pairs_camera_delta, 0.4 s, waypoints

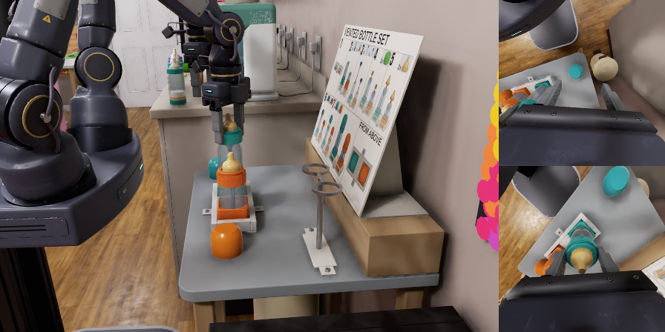R -44 -71 934, 4 93 36, 61 -30 73, 58. L -117 -201 1093, 3 93 36, 33 -35 88, 77. Base. Camera 432, -3 -93 -36

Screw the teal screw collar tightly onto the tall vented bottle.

R: position x=-1 y=+1 z=+2 rotation rx=+1.8 ry=+42.4 rz=+16.0 grip=-1 | L: position x=+0 y=+0 z=+0 | base forward=+0 left=+0 turn_left=+0.0
